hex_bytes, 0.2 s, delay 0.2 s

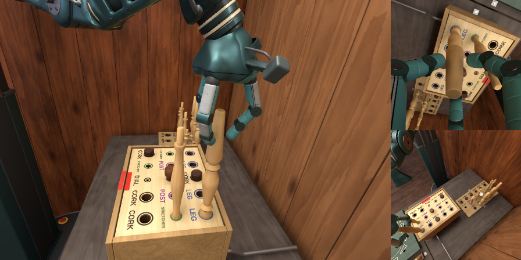R 49 151 312, 0 100 0, -100 0 0, 33, tips 0 -25 152, 22 12 152, -22 12 152. Base. Camera 557, 3 44 90, 100 -8 0

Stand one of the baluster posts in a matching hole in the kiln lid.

8008026C7800800800C3F800800800800800800800800800800800800
